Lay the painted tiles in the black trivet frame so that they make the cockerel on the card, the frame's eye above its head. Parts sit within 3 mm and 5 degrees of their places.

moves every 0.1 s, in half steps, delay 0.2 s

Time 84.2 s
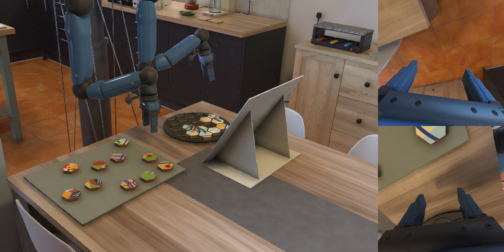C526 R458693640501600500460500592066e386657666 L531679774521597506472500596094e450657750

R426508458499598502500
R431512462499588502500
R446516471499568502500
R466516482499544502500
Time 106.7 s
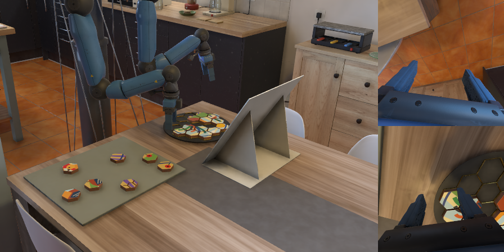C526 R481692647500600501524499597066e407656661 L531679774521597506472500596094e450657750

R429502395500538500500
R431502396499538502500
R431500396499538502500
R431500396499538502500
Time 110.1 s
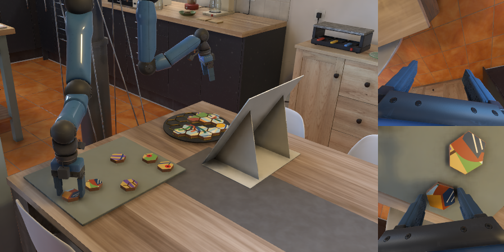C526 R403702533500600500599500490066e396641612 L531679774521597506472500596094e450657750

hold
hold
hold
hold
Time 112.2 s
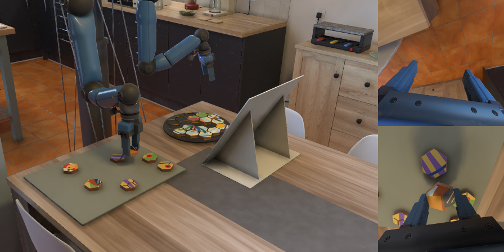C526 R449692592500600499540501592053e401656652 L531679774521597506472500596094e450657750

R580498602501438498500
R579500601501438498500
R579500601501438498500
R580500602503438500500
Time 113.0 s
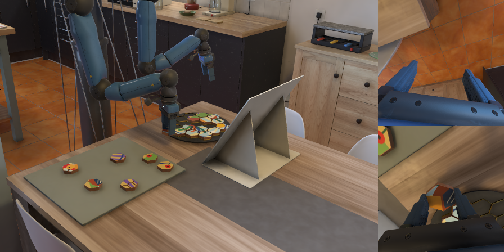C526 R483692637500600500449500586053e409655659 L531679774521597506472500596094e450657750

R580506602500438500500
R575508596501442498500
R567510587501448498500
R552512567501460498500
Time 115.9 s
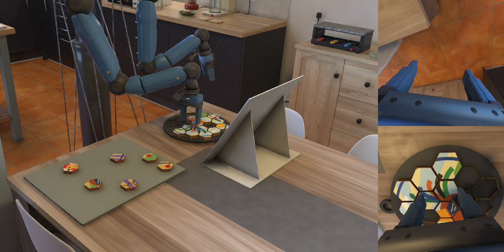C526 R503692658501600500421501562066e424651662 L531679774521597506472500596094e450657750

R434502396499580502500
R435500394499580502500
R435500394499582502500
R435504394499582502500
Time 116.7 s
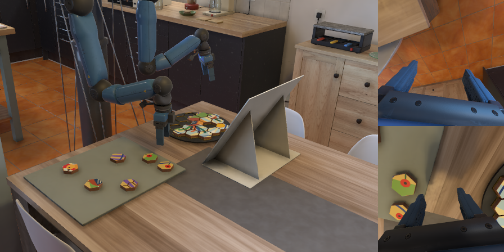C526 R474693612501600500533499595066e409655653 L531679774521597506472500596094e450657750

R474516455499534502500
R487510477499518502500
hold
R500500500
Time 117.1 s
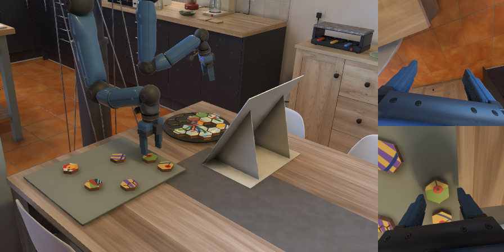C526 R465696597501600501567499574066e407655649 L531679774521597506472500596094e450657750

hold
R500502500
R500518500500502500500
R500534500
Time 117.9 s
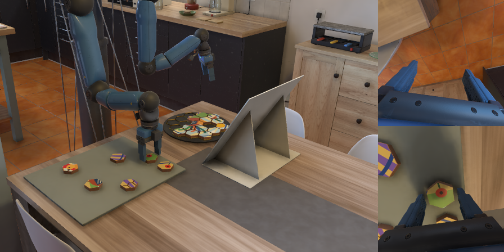C526 R464702596500600500570500571066e407655650 L531679774521597506472500596094e450657750

hold
hold
hold
hold
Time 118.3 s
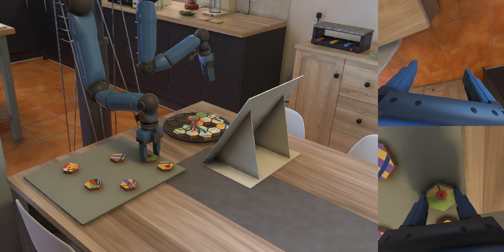C526 R464703596500600500571500571053e406655650 L531679774521597506472500596094e450657750

hold
R502476501500500500490
R502456507
R509456527
R519468555
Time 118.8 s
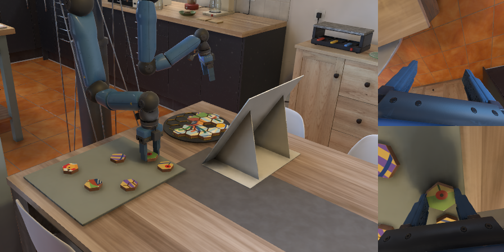C526 R464700596501600500571500571053e406655650 L531679774521597506472500596094e450657750

R528478582502498501500
R534486600
R535490608
R537492612
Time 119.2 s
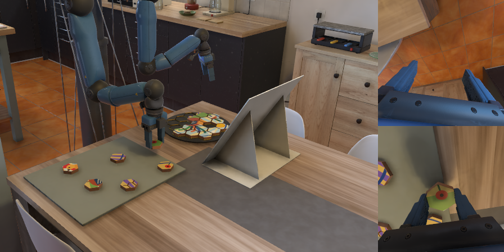C526 R469693610500600500570500571053e406655653 L531679774521597506472500596094e450657750

R539496613
R537502612
R537504612
R539506613501498498500
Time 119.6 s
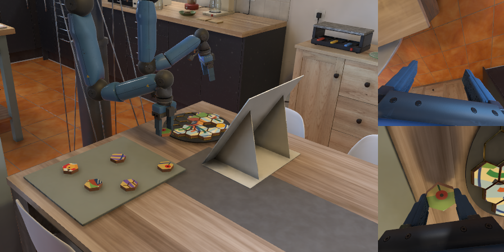C526 R477692635500600499570501572053e405656659 L531679774521597506472500596094e450657750

R537508606
R532512596
R527514574
R518514549
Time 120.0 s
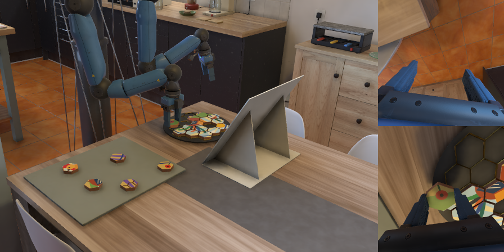C526 R485694658500600499569500572053e407656663 L531679774521597506472500596094e450657750

R507510523
hold
R500500500
hold
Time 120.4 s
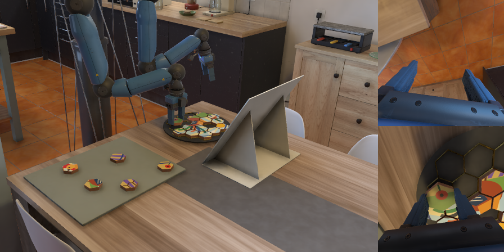C526 R488696667500600500569500572053e410655665 L531679774521597506472500596094e450657750

R500502500
R502516501
R503530500
R501528498
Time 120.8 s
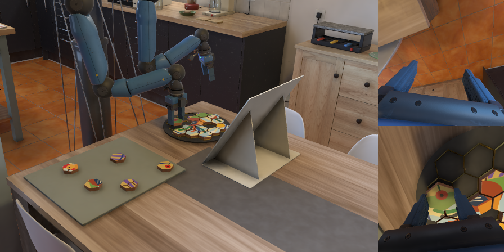C526 R488697667500600500569500572053e410655665 L531679774521597506472500596094e450657750

R498518499500500500513
hold
hold
hold
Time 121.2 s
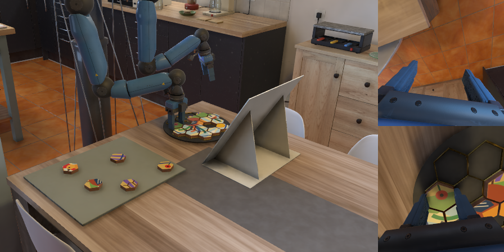C526 R488703667500600500569500572053e409655665 L531679774521597506472500596094e450657750

R500500500
hold
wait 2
R498476499
R495456494500504500500
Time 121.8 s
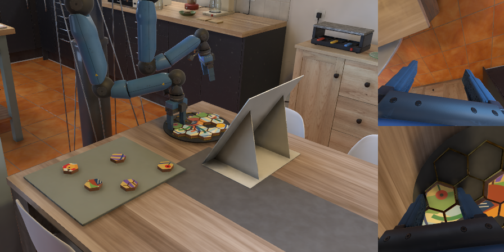C526 R488703667500600500569500572066e409655665 L531679774521597506472500596094e450657750

R481458475500520500500
R465470453500538500500
R445480430500554500500
R435488414500566500500
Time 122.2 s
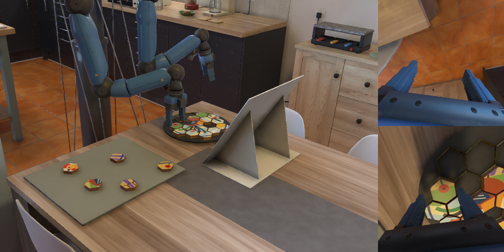C526 R487696665501600500574500567066e409656664 L531679774521597506472500596094e450657750

R428494407500574500500
R425496404500576500500
R425500404499576502500
R426502403499576502500
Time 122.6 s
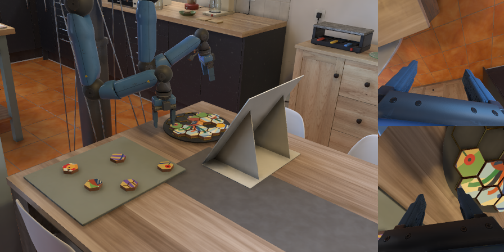C526 R473692647501600500597499526066e398657663 L531679774521597506472500596094e450657750

R426500403499578502500
R424500401499578502500
R424504401499576502500
R426506403499576502500
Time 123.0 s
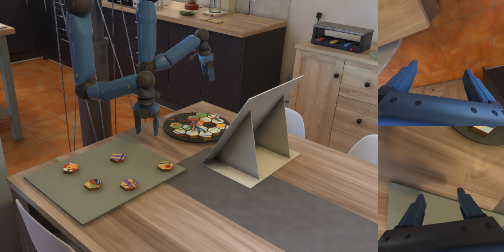C526 R457692626501600501595499468066e390657664 L531679774521597506472500596094e450657750

R430508408499572502500
R438510417499564502500
R453514436499550502500
R467516457499532502500
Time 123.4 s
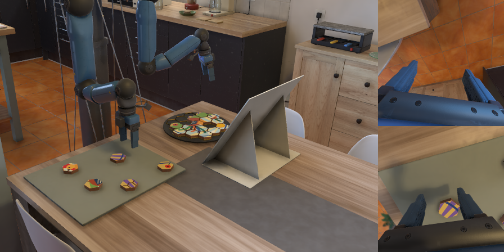C526 R441693606501600501562500422066e391657664 L531679774521597506472500596094e450657750

R484510478499516502500
hold
hold
R500500500
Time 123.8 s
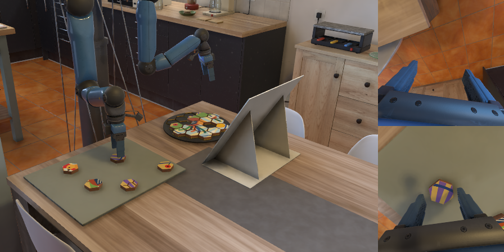C526 R433696596501600501539501408066e393657661 L531679774521597506472500596094e450657750

R500504500
R498518499500502500500
R497532500500504500500
R500530500
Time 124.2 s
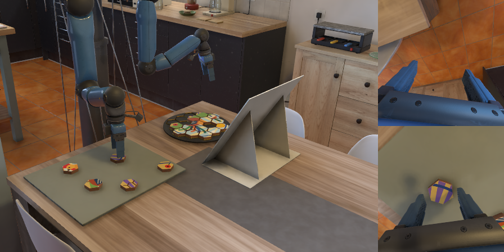C526 R433697595500600501539500408066e393657662 L531679774521597506472500596094e450657750

R500518500498502499480
R500508500
R500504500
hold
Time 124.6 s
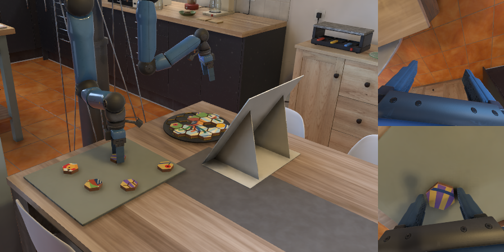C526 R433702595501600500537500407066e392657663 L531679774521597506472500596094e450657750

hold
hold
hold
R500480503500498500490
R504458508500496500500
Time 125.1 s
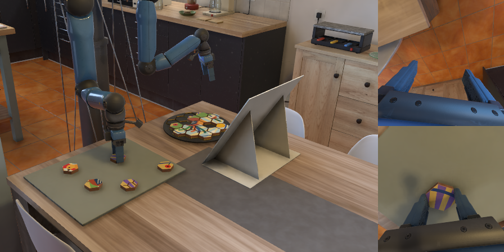C526 R433703595501600500537500407053e392657663 L531679774521597506472500596094e450657750

R519456525500486500500
R532468547502474501500
R546478571500462500500
R559486588500454500500
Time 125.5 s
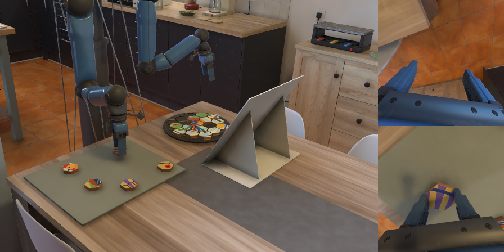C526 R436695599501600500544500410053e392657663 L531679774521597506472500596094e450657750

R565490596500450500500
R566492598501446498500
R567496600503446500500
R567498600503446500500
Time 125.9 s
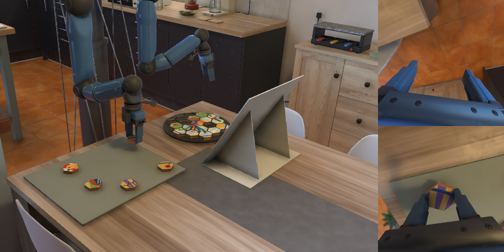C526 R448692619500600499573499431053e389657666 L531679774521597506472500596094e450657750

R567498600501446498500
R567500600501446498500
R567500600503446500500
R569498601503448500500
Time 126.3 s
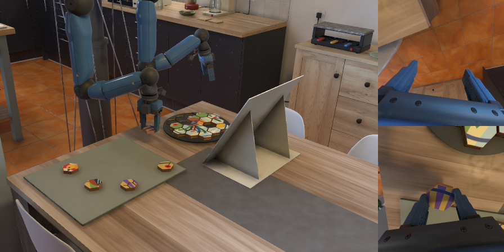C526 R463692640500600499594500466053e390657665 L531679774521597506472500596094e450657750

R569498601501448498500
R569500601501446498500
R569500601503446500500
R570500599503446500500
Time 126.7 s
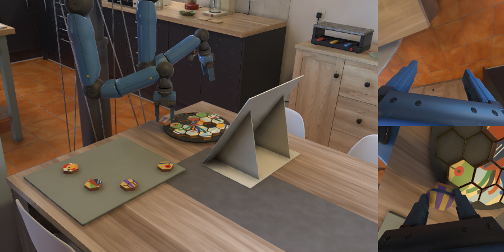C526 R477692662500600499600500506053e399657664 L531679774521597506472500596094e450657750

R570502599501446498500
R567504600501446498500
R564506594501450498500
R558508585501454498500
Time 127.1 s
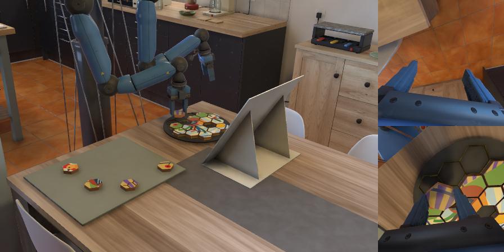C526 R492693684500600499589500546053e414654668 L531679774521597506472500596094e450657750

R544512564501466498500
R528514542501478498500
R515508519501488498500
hold
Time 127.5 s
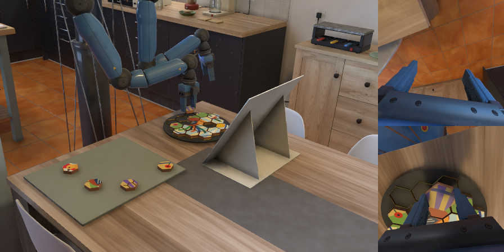C526 R503695701500600500572500570053e427649675 L531679774521597506472500596094e450657750

hold
R500500500
R500502500
R502518501
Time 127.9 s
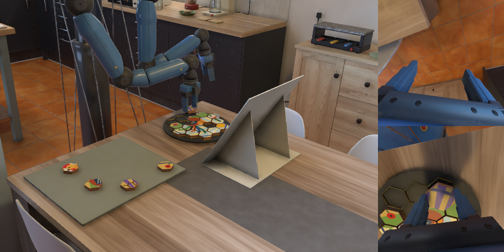C526 R504696702501600500569499572053e429648677 L531679774521597506472500596094e450657750

R503532500
R501528498
R501516498500502500513
R500508500
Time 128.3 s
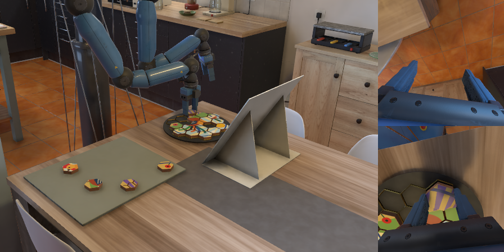C526 R504701702501600500569500572053e429648677 L531679774521597506472500596094e450657750

hold
hold
hold
hold
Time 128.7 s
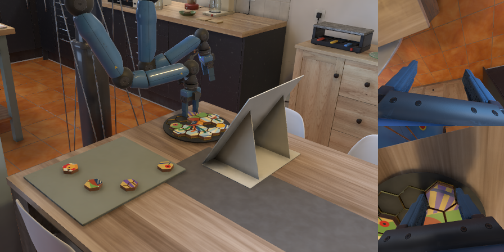C526 R505702702501600500570500572066e429648677 L531679774521597506472500596094e450657750

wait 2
R498476499
R496456492500498500500
R489458469500494500500
R478470443500488500500
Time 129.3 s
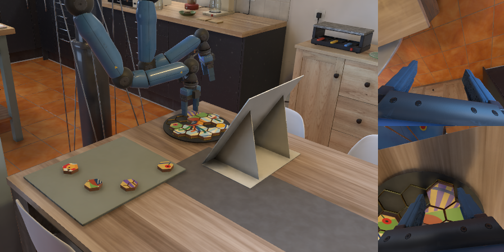C526 R504699702501600500570499572066e429648677 L531679774521597506472500596094e450657750

R471480417500484500500
R464488396499480502500
R459496386499478502500
R457500381500478500500
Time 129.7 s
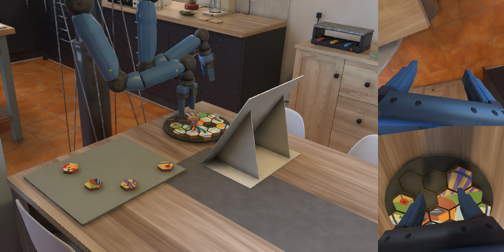C526 R499693687501600500562499578066e424651672 L531679774521597506472500596094e450657750

R457500381500476500500
R457500381499476502500
R459502380497478500500
R459502380497478500500
